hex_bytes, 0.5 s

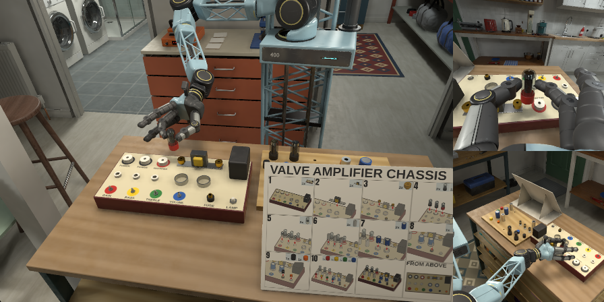R -195 552 817, -28 16 -95, -96 -1 28, 23, tips 0 -24 176, 30 97 176, 0 22 178, -30 94 176. Base. Camera 708, -3 61 79, 100 5 0

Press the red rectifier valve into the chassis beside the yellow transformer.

71E95F8EA6C6930837F29800800800800800800800800800800800800800800800
